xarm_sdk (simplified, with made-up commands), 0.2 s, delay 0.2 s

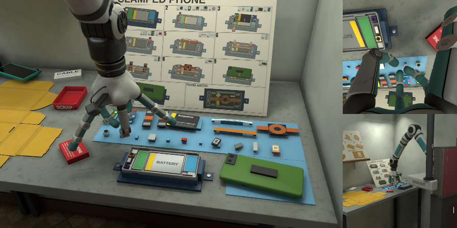R 551 80 48, 0 -1 -100, 70 71 0, 18, tips 0 -17 133, 112 -36 130, 10 14 133, -10 13 133, -112 -36 130. Base. Camera 81 -281 485, 74 37 -57, 42 -91 -4
arm.set_servo_cartesian([550.6, 80.2, 47.6, -179.8, 0.4, 135.3])
arm.set_gripper_position(96)
arm.move_thumb(0.0, -17.2, 132.7)
arm.move_index(112.4, -36.3, 129.5)
arm.move_middle(9.7, 13.8, 132.6)
arm.move_ring(-9.9, 13.5, 132.9)
arm.move_little(-111.6, -36.3, 130.4)
base.move(0.0, 0.0, 0.0)

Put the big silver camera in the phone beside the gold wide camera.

arm.set_servo_cartesian([560.5, 114.0, 44.7, -179.3, 0.3, 167.0])
arm.set_gripper_position(97)
arm.move_thumb(0.0, -17.3, 132.7)
arm.move_index(112.5, -36.3, 129.4)
arm.move_middle(10.5, 13.7, 132.6)
arm.move_ring(-9.6, 13.5, 133.0)
arm.move_little(-112.4, -36.3, 130.0)
